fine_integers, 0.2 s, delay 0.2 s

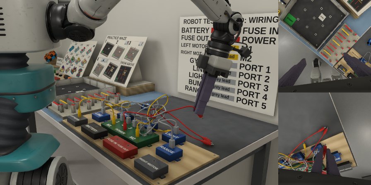R 26 -591 124, 0 25 -97, -99 -11 -3, 10. L 439 -43 330, 0 0 -100, 0 -100 0, 128. Base. Camera -709 -447 364, 97 4 -25, 4 -100 0
2561,-59121,12397,-21895,19623,2458,1040,43892,-4269,33019,31402,30,2,12800,0,0,0

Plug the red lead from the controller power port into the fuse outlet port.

-1278,-55255,13810,-19914,18542,5223,533,43889,-4273,33014,31409,29,7,12800,-3,-2,-1
